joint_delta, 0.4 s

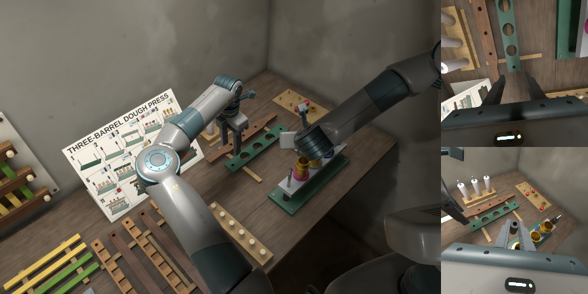R joints 129 11 -112 121 -103 85 126, 592 -37 229, 69 -21 -69, -29 -96 0, 22. L joints 104 25 -99 77 -77 90 -13, 700 144 138, 0 0 -100, -90 -43 0, 53. Torso joints 583. Base. Camera -39 345 997, 65 -14 -75, -28 -96 -6

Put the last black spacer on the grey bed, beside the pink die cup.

R531425556523588545589478 L500499500499500500500500 B500500500
